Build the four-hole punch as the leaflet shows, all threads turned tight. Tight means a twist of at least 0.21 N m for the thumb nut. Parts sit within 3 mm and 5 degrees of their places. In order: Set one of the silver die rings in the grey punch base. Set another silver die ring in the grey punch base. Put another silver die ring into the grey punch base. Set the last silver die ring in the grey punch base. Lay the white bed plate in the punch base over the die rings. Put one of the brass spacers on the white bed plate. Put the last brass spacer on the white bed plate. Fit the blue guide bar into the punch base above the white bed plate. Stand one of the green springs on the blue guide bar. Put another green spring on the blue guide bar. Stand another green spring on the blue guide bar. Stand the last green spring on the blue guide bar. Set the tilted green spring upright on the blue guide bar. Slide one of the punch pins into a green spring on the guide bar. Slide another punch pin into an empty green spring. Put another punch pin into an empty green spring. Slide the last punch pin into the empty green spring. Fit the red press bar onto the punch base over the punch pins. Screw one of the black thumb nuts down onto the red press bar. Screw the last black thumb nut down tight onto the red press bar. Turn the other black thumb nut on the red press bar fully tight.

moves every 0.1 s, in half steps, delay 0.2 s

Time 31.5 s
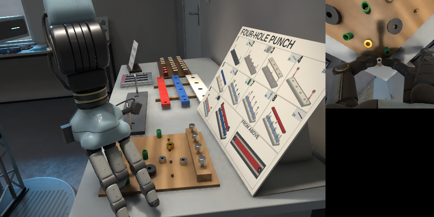C523 R466587351503600496562495422010t500481658i530612667m500515660r470612667e430419406

R500490500
R500486500
R500478500
R500472500
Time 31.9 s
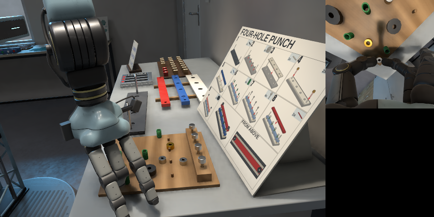C523 R466585351503600496562495422010t500481658i530611668m500515660r470611668e429418406

R500474500
R500484500
R500494500
hold
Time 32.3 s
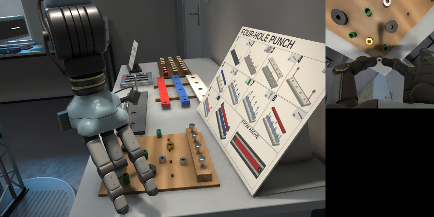C523 R466580351503600496562495422010t500481658i530611668m500515660r470611668e428415408

hold
R499488503
R499476509
R500462530
R502454554500498500500
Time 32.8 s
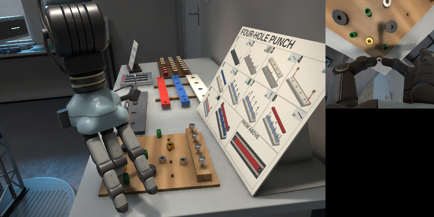C523 R466579352503600496562495422010t500481658i530611668m500515660r470611668e428413409

R503448577e489450567
R503448588500498500500e488448576
R502448592500496500500
R502450592
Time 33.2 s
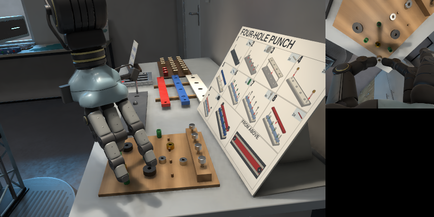C523 R466568365504600496563495422010t500481658i530611668m500515660r470611668e424401422

R503456594501498502500
R504466598501498502500
R504478602501496502500
R502492603
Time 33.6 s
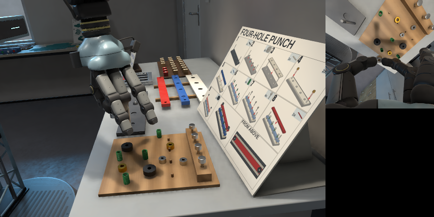C523 R466559382504600496564494424010t500481658i530611668m500515660r470611668e420394434

R502506605500496500500
R502520603
R503530601503496501500
R502538597
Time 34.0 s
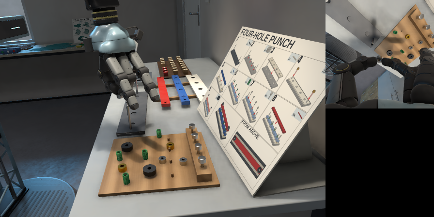C523 R467556404504600495566494425010t500481658i530611668m500515660r470611668e418389448

R504540592
R503540588500498500500e517522549
R503538575e517524543
R499540559502496499500e518524528
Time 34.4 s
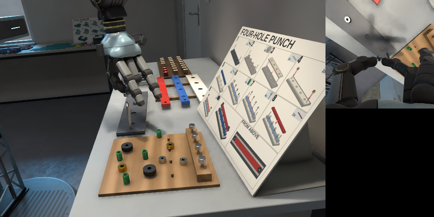C523 R467565428503600496567495426010t500481658i530611668m500515660r470611668e422393462

R500540532502498499500e521524505
R499538511e523526488
R501528502
R500518500
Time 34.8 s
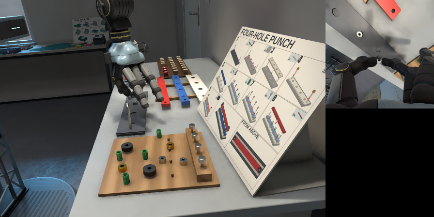C523 R467574438503600496569495427010t500481658i530611668m500515660r470611668e426399465

R500508500
hold
hold
hold
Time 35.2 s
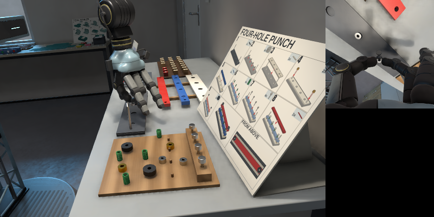C523 R467577438503600497569495427010t500481658i530611668m500515660r470611668e428401464

hold
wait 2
R500508500
R501518502
R503524501
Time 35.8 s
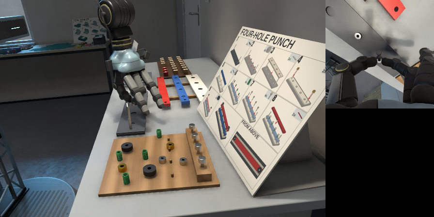C523 R467578438503600497569495427010t500481658i530611668m500515660r470611668e428401463

R501526502
R499522503
R501518502499500498500
R500514500
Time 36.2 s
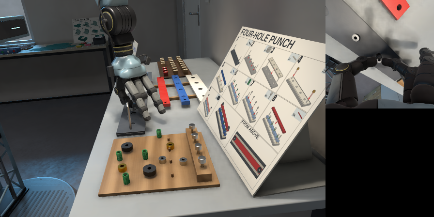C523 R468583439503600497569495427010t500481658i530611668m500515660r470611668e431405462

R499510498
R500508500
R500506500m500498499
R500504500t500501500m500499500
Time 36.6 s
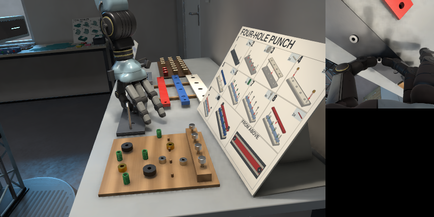C523 R468586439504600496568495427010t500481658i530611668m500515660r470611668e432407460

Rt500499500m500501500
hold
Rt500498500m500502500
Rt500498500
Rt500496500i500501499m500504500r500501499
Rt500497500i500507495m500504500r500507495
Rt500498500i500510492r500510492
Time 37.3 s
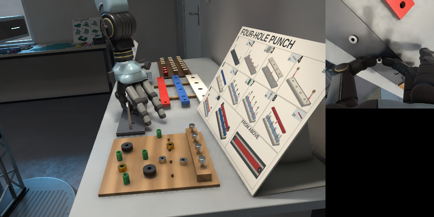C523 R468586439504600496568495427014t500479658i530611668m500516660r470611668e433407460

Ri500510492m500502500r500510492
Ri500508494r500508494
Ri500505496r500505496
hold
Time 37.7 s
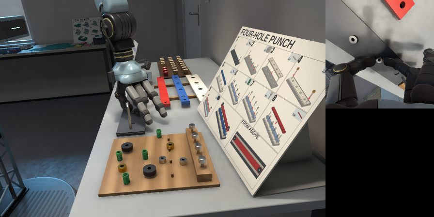C523 R468586439504600496568495427020t500477658i530620660m500520660r470620660e433407460

Ri500501499r500501499
hold
R500498500
R500488500
R502474499
R511456490500502500500
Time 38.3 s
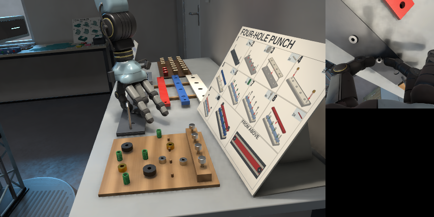C523 R468586439504600496568495427020t500477658i530624657m500520660r470624657e433407460

R523444475501506502500
R545450453501512502500
R563462436500518500500
R572470427500520500500
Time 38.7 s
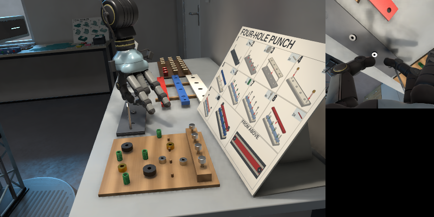C523 R471576435503600497566495425020t500477658i530625657m500520660r470625657e429402463

R571470423500518500500
R562474417498520501500
R552480412498520501500
R540490406499520498500
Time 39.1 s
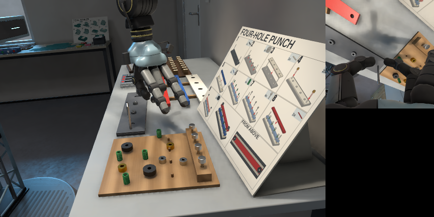C523 R486569419503600496555496416020t500477658i530625657m500520660r470625657e431404462

R528496397499522498500e521530457
R512506394499522498500e522532452
R502512396499520498500e517530445
R493516399499518498500
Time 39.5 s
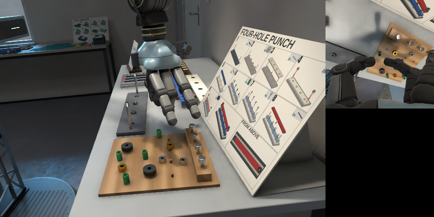C523 R494568396502600495539495408020t500477658i530625657m500520660r470625657e437412452

R488516403500518500500
R490520417500516500500
R492524435499512498500
R496532463
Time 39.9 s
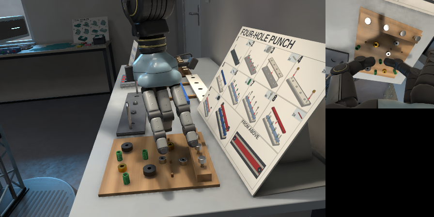C523 R493571377501600496527495404020t500477658i530625657m500520660r470625657e439417442

R499536485497502499500
R499530498498502501500
R500518500
R499508498
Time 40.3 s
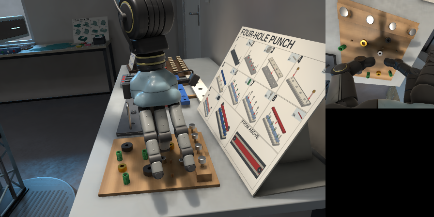C523 R492578370501600495523495403020t500477658i530625657m500520660r470625657e441424435

hold
hold
hold
hold
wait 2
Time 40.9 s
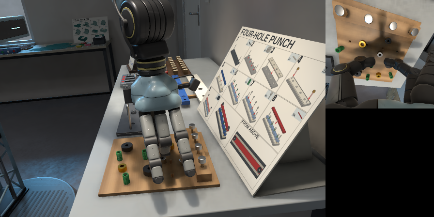C523 R492579370501600495523495403020t500477658i530625657m500520660r470625657e442425435

R501510497
R502522495
R502530495
R501528497
R500522500
R501514502
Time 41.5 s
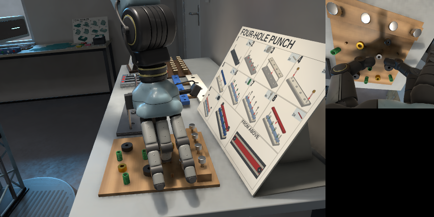C523 R493583369501600495523495403020t500477658i530625657m500520660r470625657e443428434

hold
R500500500
Rt500502500m500498500
Rt500505500m500495500
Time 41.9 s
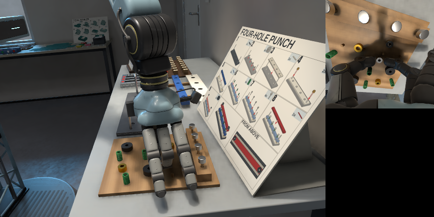C523 R493587369501600495523495403020t500477658i530625657m500520660r470625657e444431433

Rm500495500
Rt500504500m500495500
Rt500503500m500495500
Rt500499500m500499500
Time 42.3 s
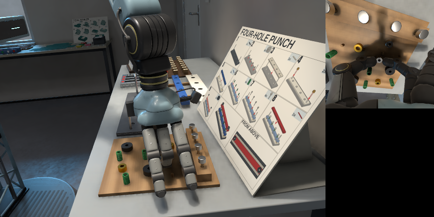C523 R493587369501600495523495403012t500481658i530625657m500516660r470625657e444431433

Rt500500499i500497503m500497498r500497503
Ri500493506r500493506
Rt500502499i500493506m500497498r500493506
Rm500497499
